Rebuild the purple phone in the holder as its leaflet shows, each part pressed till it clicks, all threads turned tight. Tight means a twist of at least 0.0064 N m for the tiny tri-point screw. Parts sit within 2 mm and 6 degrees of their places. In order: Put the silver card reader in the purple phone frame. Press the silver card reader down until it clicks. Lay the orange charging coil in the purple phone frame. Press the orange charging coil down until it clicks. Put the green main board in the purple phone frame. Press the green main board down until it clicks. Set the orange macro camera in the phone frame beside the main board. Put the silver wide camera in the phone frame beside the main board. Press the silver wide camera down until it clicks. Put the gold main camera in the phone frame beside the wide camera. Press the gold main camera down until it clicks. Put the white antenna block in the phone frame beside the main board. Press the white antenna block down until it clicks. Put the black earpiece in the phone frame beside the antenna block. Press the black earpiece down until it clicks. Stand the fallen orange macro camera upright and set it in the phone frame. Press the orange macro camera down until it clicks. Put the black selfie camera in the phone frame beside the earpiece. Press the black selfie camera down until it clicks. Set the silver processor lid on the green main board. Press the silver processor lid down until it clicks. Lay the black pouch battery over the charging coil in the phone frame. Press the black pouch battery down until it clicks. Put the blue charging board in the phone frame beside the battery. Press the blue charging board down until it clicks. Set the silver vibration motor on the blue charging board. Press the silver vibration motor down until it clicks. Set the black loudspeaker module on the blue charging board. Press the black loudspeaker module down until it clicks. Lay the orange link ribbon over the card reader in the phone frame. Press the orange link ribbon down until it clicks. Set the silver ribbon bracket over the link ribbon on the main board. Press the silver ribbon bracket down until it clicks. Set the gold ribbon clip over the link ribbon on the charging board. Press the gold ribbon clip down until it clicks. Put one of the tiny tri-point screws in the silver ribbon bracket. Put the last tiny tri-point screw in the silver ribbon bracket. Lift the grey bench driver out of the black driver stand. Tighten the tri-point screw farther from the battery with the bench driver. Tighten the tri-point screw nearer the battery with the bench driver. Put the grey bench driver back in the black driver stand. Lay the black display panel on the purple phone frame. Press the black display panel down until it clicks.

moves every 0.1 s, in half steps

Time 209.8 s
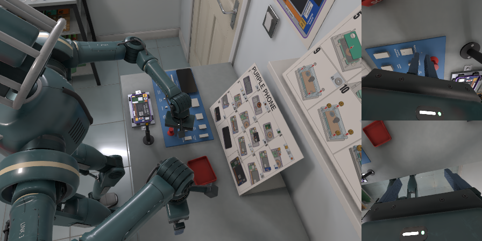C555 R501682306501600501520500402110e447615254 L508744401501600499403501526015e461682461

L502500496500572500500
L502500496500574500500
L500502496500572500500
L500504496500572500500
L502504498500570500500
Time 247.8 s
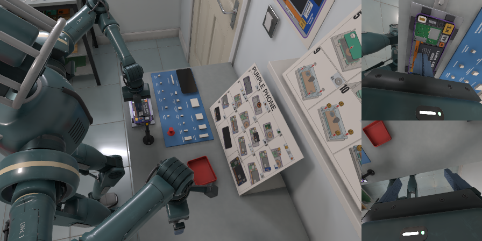C555 R501682306501600501520500402110e447615254 L463745437502600497598499520002e423663497

hold
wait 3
L500498500
L500496500500502500500
L506492501500512500500
L512492503500526500505
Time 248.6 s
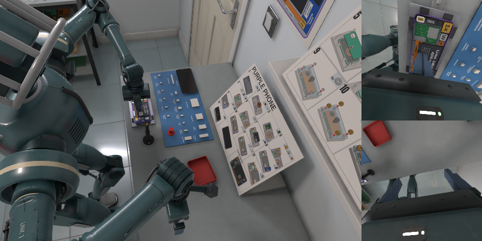C555 R500682306501600501520500402110e447615254 L463744437501600497599499513002e423663497

L519494506502544500500
L523496508502560500500e517488494
L525498507502566500500e521486492
L525498505502564500504
L519498506502552500500
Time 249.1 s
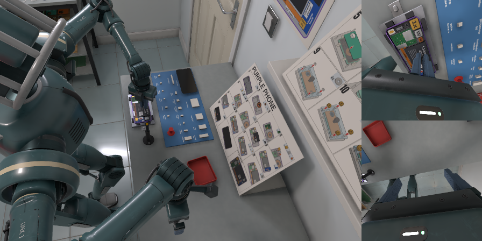C555 R501682306501600501520500402110e447615254 L470743439500600499591499459007e428660496

L513498505500538500500
L508500503500520500500
L504500500
hold
L498500500500500500500
hold
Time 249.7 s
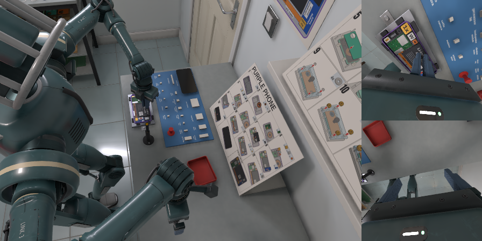C555 R501682306501600501520500402110e447615254 L471743439500600499585500447007e429660495

hold
hold
L498504498
L495506494500500498500
L493508495
L494508497
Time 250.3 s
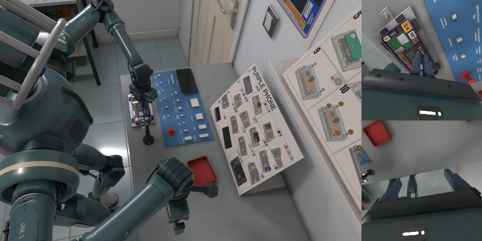C555 R501682306501600501520500402110e447615254 L470744438501600499585499447007e429661495

L498508498
L500506500
L494502505
L487500507
L481500512
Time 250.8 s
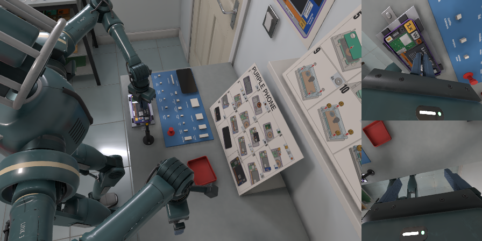C555 R501682306501600501520500402110e447615254 L468745439501600499585499447007e427661496

L479500512
L477500512
L479500512
L481502512
L485502510
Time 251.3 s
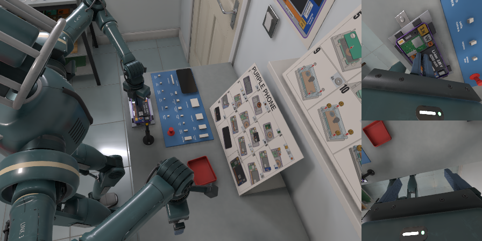C555 R501682306501600501520500402110e447615254 L463745443501600499585498447007e421661498

hold
L496500502
L500496502
L502494500500504500500
L506494499500518500500
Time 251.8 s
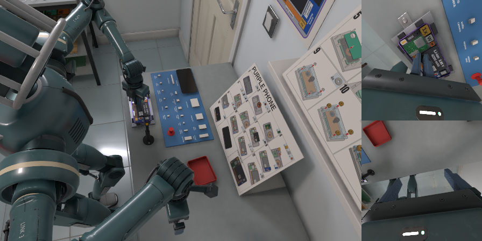C555 R501682306501600501520500402110e447615254 L462745443501600499583499445007e419661499

L508496501502534498500
L509498505502550498500e506488499
L509498505502562498500
L511496505504566498500
L509496505504564498500
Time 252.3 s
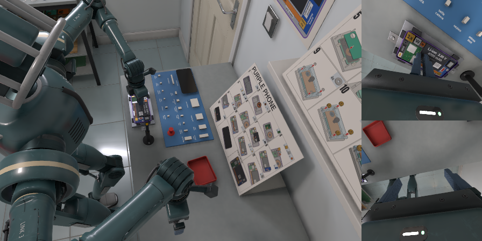C555 R501682306501600501520500402110e447615254 L465744444503600501544499410007e421659498

L509498505502554500500
L507498505502542500503
L504498502500524500503
L500500500500508500500
L500500500500500500497
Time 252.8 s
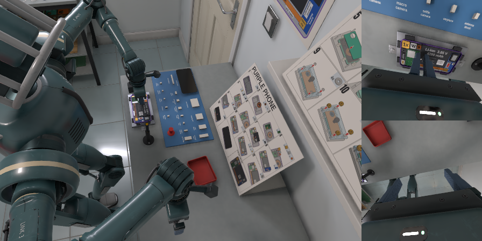C555 R501682306501600501520500402110e447615254 L466743445503600501519500402005e421658498

hold
hold
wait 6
L500500500500500500506
hold
hold
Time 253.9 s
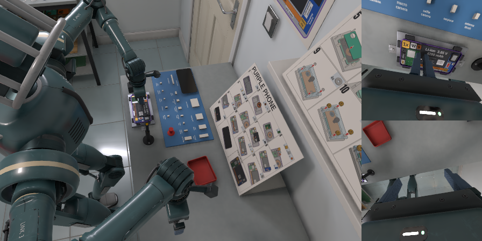C555 R501682306501600501520500402110e447615254 L466743445503600501519500402008e421658498

hold
hold
hold
L500500500500500500503
L500500500500500500503
L500500500500500500496
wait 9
L500500500500500500508
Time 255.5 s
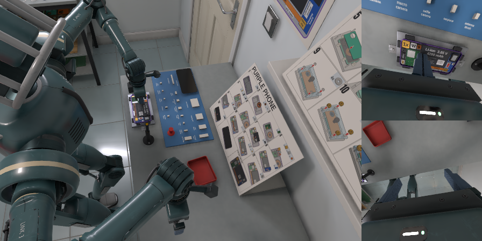C555 R501682306501600501520500402110e447615254 L466743445503600501519500402001e421658498

hold
hold
hold
L498502500
L496506500498500498500
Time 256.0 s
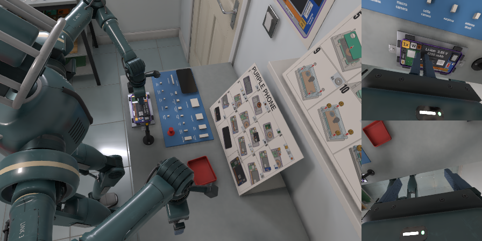C555 R501682306501600501520500402110e447615254 L465744445503600501519500402009e421658498

L494508499496500498500
L496508498494500499500
L498506500
L498506500
L498504500
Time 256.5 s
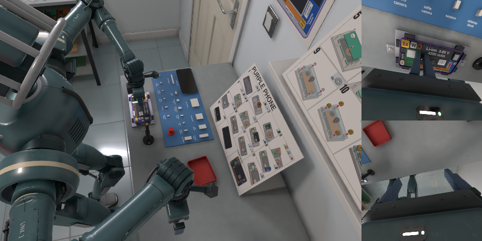C555 R501682306501600501520500402110e447615254 L465745445504600497519497402009e419659499

L500502502
L500502504
L499502506
L499502506
L499502506
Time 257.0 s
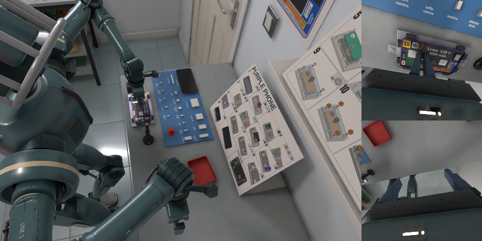C555 R501682306501600501520500402110e447615254 L464745446504600497519497402009e418659499

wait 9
L500502502
hold
hold
L502500498498500500500
L502500496496500498500
L502500496490500497500
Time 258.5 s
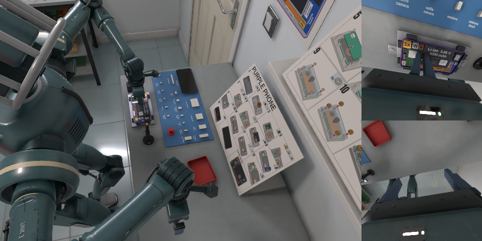C555 R501682306501600501520500402110e447615254 L464745446504600496519495402009e417659499

L500500498484500498500
L500502500482500498500
L500502500483500496500
hold
hold
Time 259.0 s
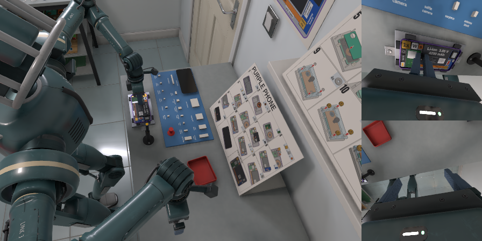C555 R500682306501600501520500402110e447615254 L464745445507598482519481404009e410660501

hold
hold
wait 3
L500502500500500500497
hold
L500502502
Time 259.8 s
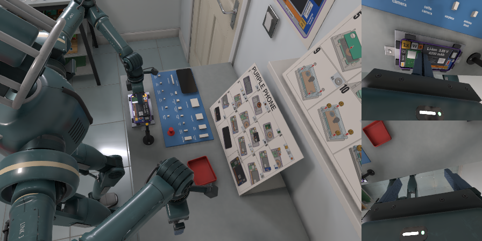C555 R500682306501600501520500402110e447615254 L464745445507598483519482404002e410660501

hold
L500502500496500500500
L500504500490500499500
L500504500490500497500
hold
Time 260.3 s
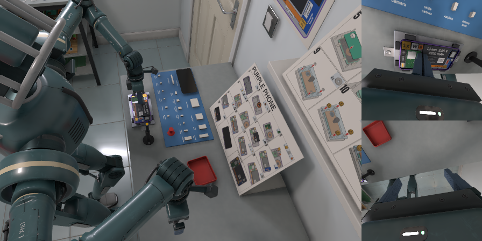C555 R500682306501600501520500402110e447615254 L465745445508597477519476405002e408660501

L500504500498500500500
hold
hold
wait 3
L500500500508500501500
L498498500516500502500
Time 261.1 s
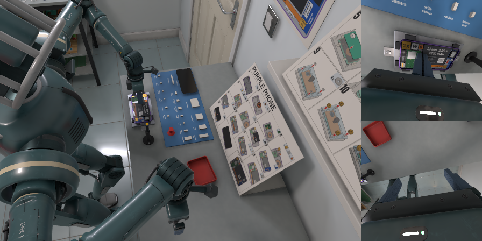C555 R500682306501600501520500402110e447615254 L465745445508597477519476405002e408660501

L491498507523502504500e530490495
L485500514525500505500
L489500509517500504500
hold
L500500500500500500500
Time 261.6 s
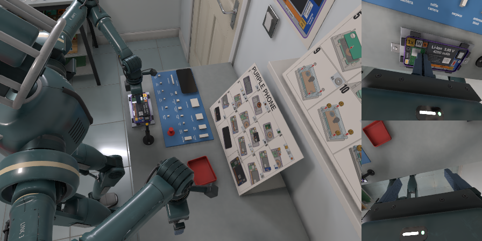C555 R501682306501600501520500402110e447615254 L462745447504600494519494402002e413659500

L500500500500500500507
hold
hold
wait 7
L500492500
L500484500500496500500
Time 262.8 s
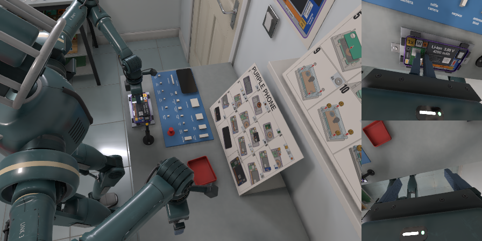C555 R501682306501600501520500402110e447615254 L462745447504600494519494402009e413659500

L502474498500482500500
L502468496500464502500
L503470492500440504500
L505476487500418504503
L505478487501406506500e519492494
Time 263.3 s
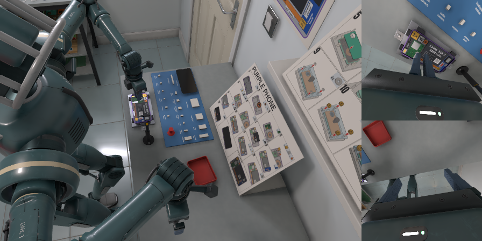C555 R501682306501600501520500402110e447615254 L463737445505600496559494420012e413657500

L505478487503400506500
L504480485503400506500
L504480485501400506503
L504478483503398506500
L506478481503398506500e531488489
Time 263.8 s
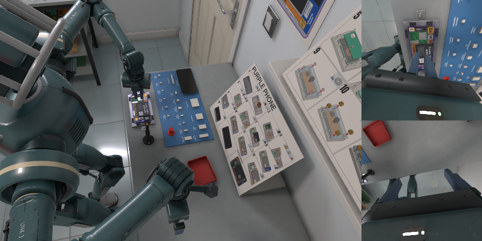C555 R501682306501600501520500402110e447615254 L464731442500600500600500502015e420656499

L508478477505398506500
L509476475505398508504
L509476471505398508500
L509476469507400507500e540486482
L509476469507400509500e540484480
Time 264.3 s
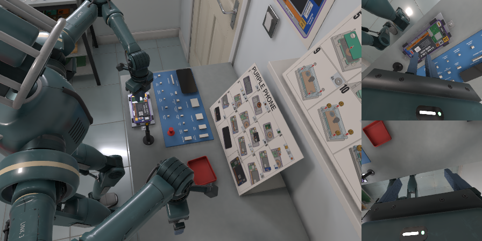C555 R500682306501600501520500402110e447615254 L466724434493600501555503583019e430653494

L511476469505400510503e532488483
L511478469503400508500e521488488
L509480467501400508500
L508482463495400511500
L510486461487400511503
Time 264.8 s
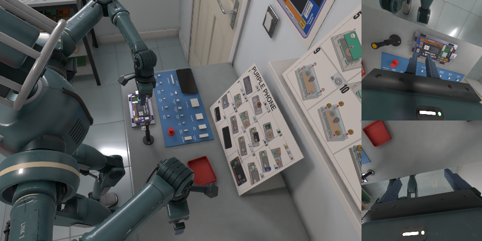C555 R501682306501600501520500402110e447616254 L469718425486599491464503593022e436651491

L512490459485400512500
L512490461485402512500e487502507
L514490460483402512500e483498510
L514490460483404510503
L514492458485410510500
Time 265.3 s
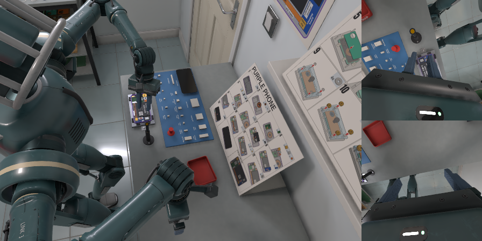C555 R501682306501600501520500402110e447615254 L472716413497594466403506525028e432652493

L515494454487420509500
L516496446491446507500
L514500442494472505500
L511504453496488502500
L507504467498496500500
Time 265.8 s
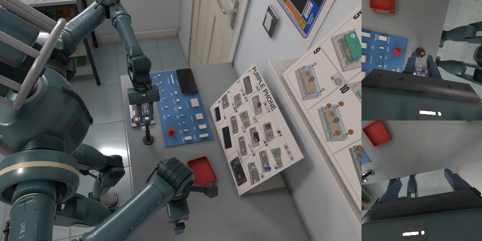C555 R501682306501600501520500402110e447615254 L476715399508591459402500481028e440652489

L503500486e515492488
hold
L500500500
hold
hold
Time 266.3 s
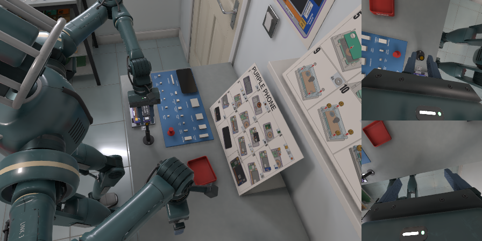C555 R501682306501600501520500402110e447615254 L476715398508591459402500481028e442651487

hold
L500506500
L500514500
L498518502
L496520502
L496520500498500500500
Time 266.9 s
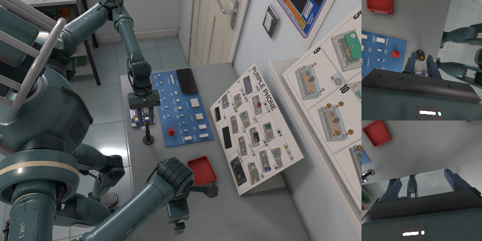C555 R501682306501600501520500402110e447615254 L476719398508591459402500481028e442653487

L500516500
L500508500
hold
hold
L500500500500500500472
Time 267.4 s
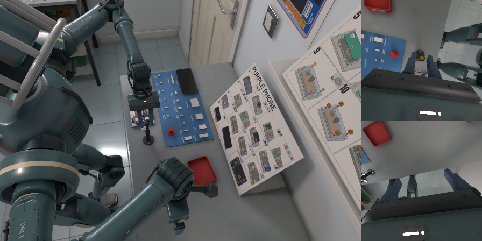C555 R501682306501600501520500402110e447615254 L476721398508591458402500481028e442654488

hold
hold
hold
hold
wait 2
R500504500502504500500
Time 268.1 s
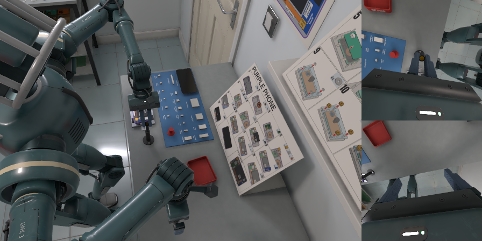C555 R501682306501600501520501402110e447615254 L476721398508591458402500481014e442654488

R498514498508512501500
R494524497514522503500
R492532499519530506500
R490540505523536508500
R487548511527542511500
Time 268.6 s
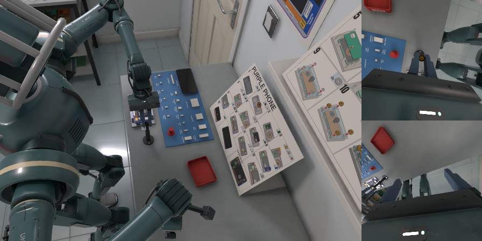C555 R499690306499599515497515401110e445623248 L476721398508591458402500481014e442654488

R482556520532546515500e486580459
R479558532534550519500e486592461
R475558545537552524500e486600467
R470556559539552530500e487604475
R468548576542548534500e490606483
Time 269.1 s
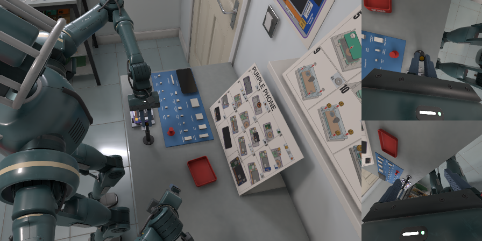C555 R492707319494585553444541428110e441648239 L476721398508591458402500481014e442654488

R465538586542544538500e491608493
R462528595541540544500e496608502
R460516599539536546500e497610512
R460502601537530544500e500600520
R458492595535522545500e503588526
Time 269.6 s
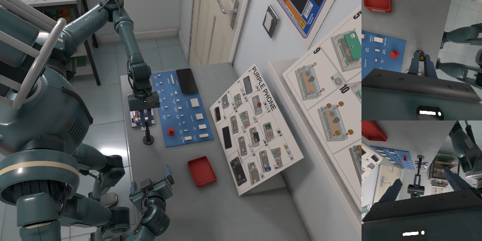C555 R481712346488554583410529468110e440678240 L476721398508591458402500481014e442654488

R459482589533516543500
R462478578528512539500
R467476566521508532500
R471476553517506526500
R478480539514504521500
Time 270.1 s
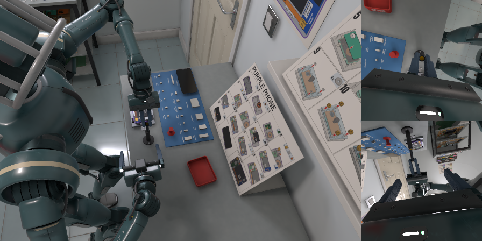C555 R472706365483529594402504481110e442696248 L476721398508591458402500481014e442654487

R486488522509500513500
R495494511
hold
hold
R500502498500500500495 L500498500
R500502500 L500484500
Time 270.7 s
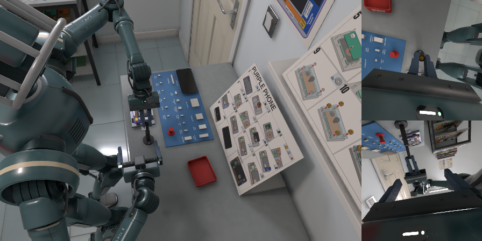C555 R471704367481525595402501480110e442699250 L476721398508591458402500481014e442654488

R498502504500500500484 L500468500
R499502506 L500448500
R499504508500500500473 L500432500
R499504508 L500428500
R497504508500500500463 L501434506
